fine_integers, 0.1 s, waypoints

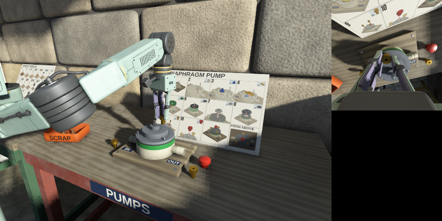R 568 -376 134, 0 0 -100, -28 -96 0, 22. Base. Camera 7 -710 372, 82 47 -33, 49 -87 -1
56808,-37555,13399,31109,-4371,-12,2249,0,0,0

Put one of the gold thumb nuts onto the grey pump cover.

56810,-37551,13151,31179,-3831,-15,1679,17,-45,3
